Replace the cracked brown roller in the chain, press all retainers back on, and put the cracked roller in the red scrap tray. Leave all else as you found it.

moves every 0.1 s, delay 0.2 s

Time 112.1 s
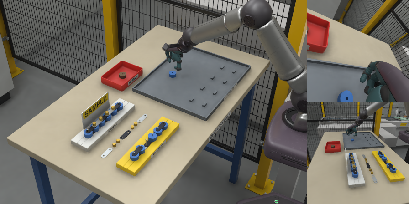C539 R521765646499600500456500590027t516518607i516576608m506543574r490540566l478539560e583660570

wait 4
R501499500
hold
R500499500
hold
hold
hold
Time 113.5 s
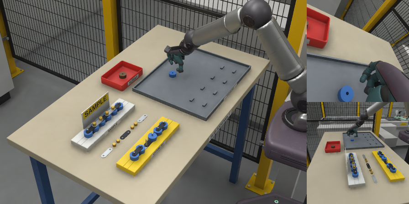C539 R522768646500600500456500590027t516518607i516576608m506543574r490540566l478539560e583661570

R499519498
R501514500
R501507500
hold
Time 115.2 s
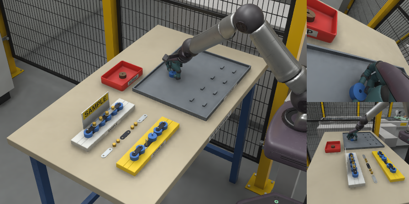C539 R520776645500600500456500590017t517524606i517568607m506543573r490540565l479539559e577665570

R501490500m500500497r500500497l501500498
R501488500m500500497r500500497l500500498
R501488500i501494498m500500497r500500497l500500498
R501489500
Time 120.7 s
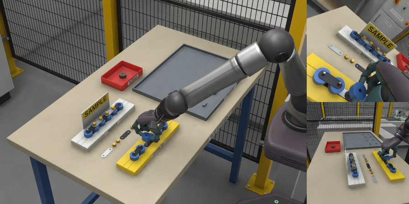C539 R491764530500600500417500556017t518525606i517568608m506545563r489543556l478542551e587658516

R502501500
hold
hold
hold
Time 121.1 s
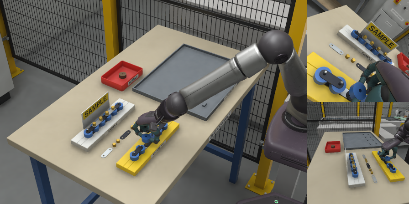C539 R491765530500600500417500556017t518525606i517568608m506545563r489543556l478542551e586659516

R501503501
R501506501
R501509501
R501508500
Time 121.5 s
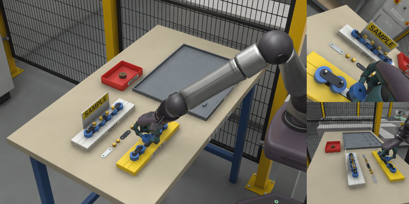C539 R491766530500600500417500556017t518525606i517568608m506545563r489543556l478542551e586659515

R501508500
R501506500
R502506501
R502505501
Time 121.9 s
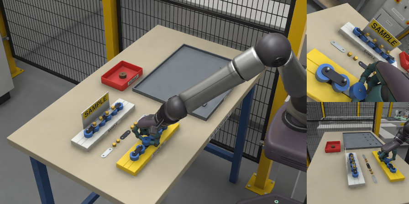C539 R491769530500600500417500556017t518525606i517568608m506545563r489543556l478542551e584661514

R501504501
R501502500
hold
hold
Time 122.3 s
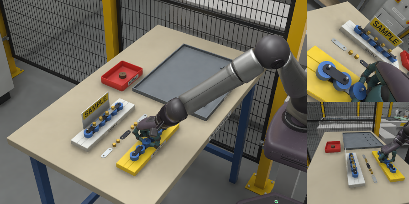C539 R491771530500600500417500556017t518525606i517568608m506545563r489543556l478542551e583662513

hold
Rt499502499i500496498
Rt500501500i500498500
Rt500499500i500501500
Rt500496500i500503500
hold
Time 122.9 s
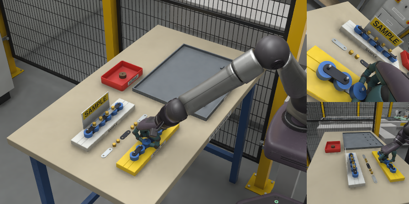C539 R491771530500600500417500556017t518525606i517568608m506545563r489543556l478542551e583662513

R501500501
R501499501t499500500i500501500m500499504r500500503l500498503
R501496501m500498507r500499504l500499503
R501491500m500498507r500498507l501498506
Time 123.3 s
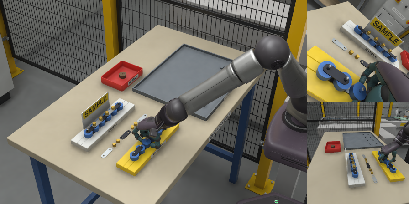C539 R491771530500600500417500556022t518521606i517571608m506545563r489543556l478542551e583662513

R501486500m500500506l501500503
R501484500m500500504r500501503l500500503
R502483501m500500503r500500502l500500502
R502485501r500500502
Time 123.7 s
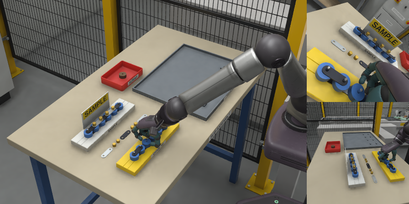C539 R491769530500600500417500556021t517521606i517572608m506543571r490541563l478540556e584661514

R501489500
Rl501500501
Rr500499501
hold
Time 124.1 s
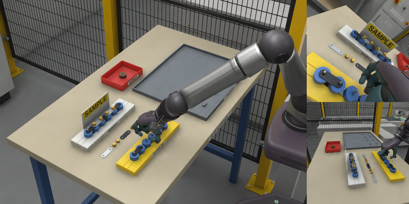C539 R491764530500600500417500556021t517521606i517572608m506543574r490541565l478540558e586659516

Rl500499501
R501498501t500505500i500495500
R498494504
R493489508i500496500
R483489518t500502500i500498500
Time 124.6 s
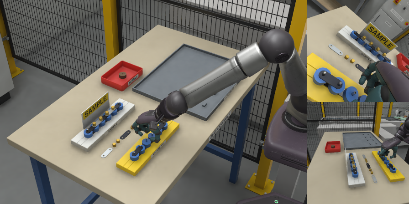C539 R491764530500600500417500556019t517522607i517571608m506543574r490540566l478539560e587658516

R473494527t500502500
R464504536t500499499i500497499
R461514538t501502499i501495498m500500497r500500497l501501498
R465525535500501501500t500501500i500501500m500500501r501500500l501500500
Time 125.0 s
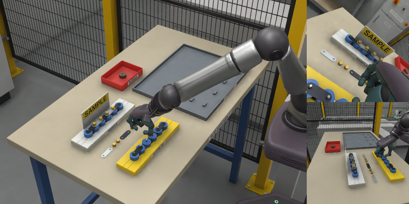C539 R485761537500600500417500556012t517527607i517566608m506543574r490540566l478539560e584659520

R473533528i499502501r500500501
R483534518i500502501
R491531510
R498523504
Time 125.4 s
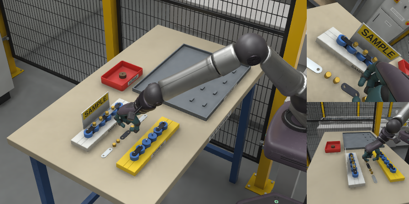C539 R473770548500600500417500556011t517528606i517566608m506543574r490540566l479539559e572667526

R500515502
R501507500
hold
hold
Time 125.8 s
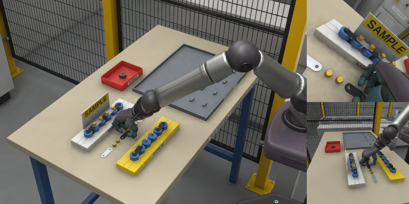C539 R471778550500600500418500557011t517528606i518566608m506543575r490540566l479539560e566673526

R502500500t501505500i500495500
hold
hold
Rt500502500i501496501
Rt500498499i500499499m500500499
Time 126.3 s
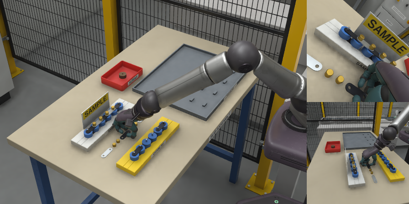C539 R471778550500600500418499557007t517531606i518563607m506543575r490540566l479539560e566674526

Rt500501498i500496498m500500498r500501498l500500498
Rt501505497i501495497m500500497r500500497l500500497
Ri501495498m500500497r500500497l501500497
Rt500507497i501493497m500500497r500500497l501501497
